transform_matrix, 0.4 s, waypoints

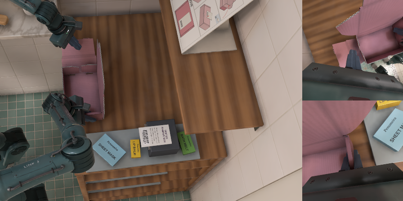R 474 -13 787, 58 -18 -79, -30 -95 0, 9. L 518 233 914, 38 -22 -90, -75 -64 -16, 0. Base. Camera 316 -525 2156, 27 32 -91, 90 -43 11
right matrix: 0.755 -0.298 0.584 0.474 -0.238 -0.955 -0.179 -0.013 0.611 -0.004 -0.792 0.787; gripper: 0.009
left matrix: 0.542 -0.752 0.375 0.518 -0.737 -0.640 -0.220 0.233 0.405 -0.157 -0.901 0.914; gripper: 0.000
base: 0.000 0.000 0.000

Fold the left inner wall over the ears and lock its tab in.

right matrix: 0.749 -0.298 0.592 0.475 -0.236 -0.955 -0.182 -0.014 0.619 -0.004 -0.785 0.782; gripper: 0.006
left matrix: 0.858 -0.495 0.137 0.532 -0.465 -0.862 -0.203 0.289 0.219 0.110 -0.970 0.904; gripper: 0.001
